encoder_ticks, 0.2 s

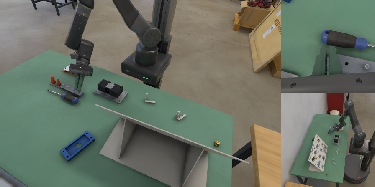R joints 43 48 103 90 44 39, 484 -187 51, 73 27 -63, 35 -94 0, 4. Torso joints 506. Base. Camera 852 330 612, -64 -28 -71, -46 88 7
2541,2590,3223,3067,2551,2487,4,506,0,0,2048

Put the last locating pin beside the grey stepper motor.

2521,2514,3245,2993,2553,2570,0,506,0,0,2048
